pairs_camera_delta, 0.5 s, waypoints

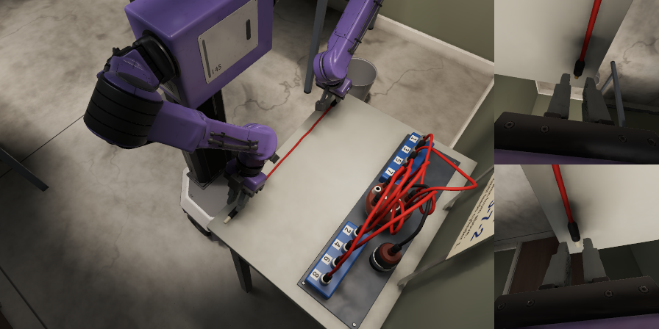R -29 101 880, -24 74 63, 76 55 -36, 21. L 283 -222 1053, 31 17 93, -76 -54 36, 21. Base. Camera 867, -4 -51 -86

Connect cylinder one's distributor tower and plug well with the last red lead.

R: position x=-7 y=+28 z=+33 rotation rx=+0.0 ry=-0.2 rz=-0.4 | L: position x=+7 y=+13 z=+41 rotation rx=+0.0 ry=-0.1 rz=+0.0 | base forward=+0 left=+0 turn_left=+0.0
